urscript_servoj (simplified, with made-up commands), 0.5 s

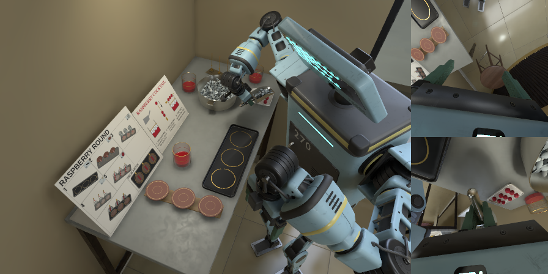R joints 72 117 -93 139 -91 93 20, 37 -475 975, -59 -1 -81, 3 -100 -1, 15. L joints 115 35 -70 95 104 -116 65, 440 180 1248, 0 0 -100, 1 100 0, 110. Torso joints 499. Base. Camera 748 464 1970, -30 -61 -74, -90 44 1
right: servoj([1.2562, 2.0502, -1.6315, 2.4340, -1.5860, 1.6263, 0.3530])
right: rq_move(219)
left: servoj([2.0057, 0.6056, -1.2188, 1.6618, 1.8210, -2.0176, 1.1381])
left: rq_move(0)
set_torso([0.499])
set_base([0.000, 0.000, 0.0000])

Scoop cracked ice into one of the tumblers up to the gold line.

right: servoj([1.2749, 2.1278, -1.7344, 2.4748, -1.4638, 1.4881, 0.6162])
right: rq_move(255)
left: servoj([2.0038, 0.6049, -1.2200, 1.6599, 1.8195, -2.0168, 1.1361])
